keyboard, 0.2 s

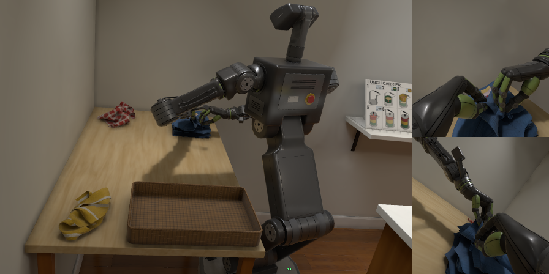R 69 648 1781, -69 72 -8, -72 -69 -8, 0, tips 15 42 123, 20 55 125, 4 57 125, -13 56 122, -29 57 110. L 16 618 1777, 26 78 58, 16 55 -82, 0, tips 17 -40 125, 22 -52 126, 8 -50 127, -13 -47 121, -28 -49 110. Base. Camera 722, 5 38 93, 99 -13 0

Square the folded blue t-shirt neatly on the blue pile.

R> d1 r2 z24 thumb 0 -5 0 index 0 3 1 middle 0 3 0 ring 1 1 -1 little 0 1 0
